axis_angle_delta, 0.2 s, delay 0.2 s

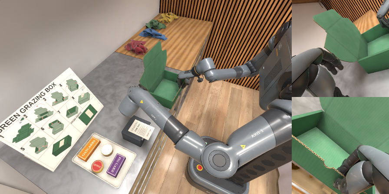R 473 -85 857, 1 0 -100, 100 0 1, 0, tips 17 37 123, 24 50 125, 6 51 124, -13 50 121. L 641 199 933, 14 -31 -94, -39 85 -34, 62, tips 17 -7 123, 27 -86 125, 6 -86 125, -16 -86 121. Base. Camera 356 658 1555, 30 -59 -75, -89 -45 -1

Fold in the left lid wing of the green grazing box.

right position: 1.9 -0.1 0.1; rotation: -0.01 0.02 1.00 0.5; gripper: 0.1; thumb: 0.4 2.9 -1.4; index: -0.2 -1.9 -0.9; middle: 0.0 -0.6 -0.3; ring: 0.0 -0.5 -0.2
left position: -0.2 0.5 0.1; rotation: -0.02 0.13 0.99 3.8; gripper: 6.2; thumb: 0.0 0.0 0.0; index: 0.0 0.0 0.0; middle: 0.0 -0.1 0.0; ring: 0.0 0.0 0.0
base: 0.0 0.0 0.0
